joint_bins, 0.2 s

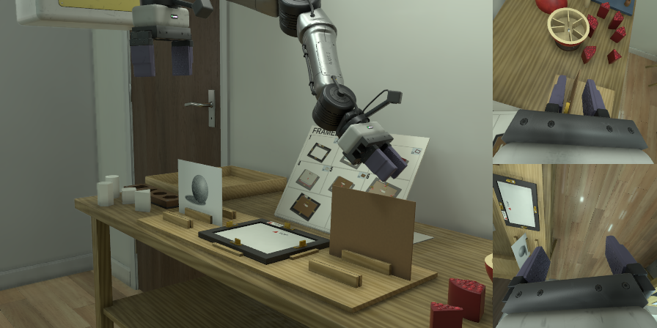R joints 69 26 -77 100 72 -95 -132, 506 -73 1149, 1 3 -100, 39 -92 -2, 94. L joints 72 26 -123 58 18 -32 -71, 714 292 963, 75 13 -64, 16 -99 -1, 30. Torso joints 639. Base. Camera 1354 -549 1140, -78 60 -16, 61 79 0

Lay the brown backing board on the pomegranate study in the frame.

128 128 128 128 128 128 128 255 123 123 128 113 120 150 123 81 128 128 128 128
